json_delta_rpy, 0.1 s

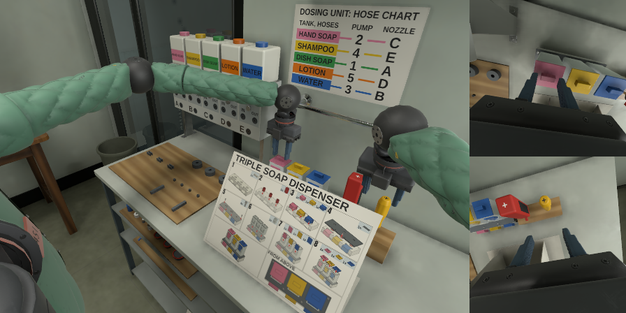R 766 -370 259, 33 1 -94, 1 -100 -1, 57. L 885 -11 173, 0 0 -100, 0 -100 0, 40. Base. Camera 163 -458 669, 62 58 -52, 68 -73 0

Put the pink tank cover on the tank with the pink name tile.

{"left": {"position": {"x": -10.2, "y": -0.4, "z": 14.5}}}
